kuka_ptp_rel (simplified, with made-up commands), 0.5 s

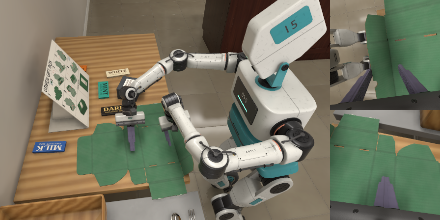R joints 89 19 -100 54 -57 64 -65, 606 -36 19, 1 51 -86, 100 1 2, 0. L joints 89 8 -87 86 -80 95 -10, 392 -22 55, -20 0 -98, 98 3 -20, 77. Torso joints 274. Base. Camera 623 711 1018, -15 -69 -71, -98 17 4

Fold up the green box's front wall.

R: PTP_REL {A1 0.14, A2 0.19, A3 -0.05, A4 0.48, A5 -0.08, A6 -0.15, A7 0.26}
L: PTP_REL {A1 4.65, A2 1.21, A3 -2.83, A4 20.88, A5 -11.62, A6 -3.52, A7 19.17}
L: GRIP(74.1)
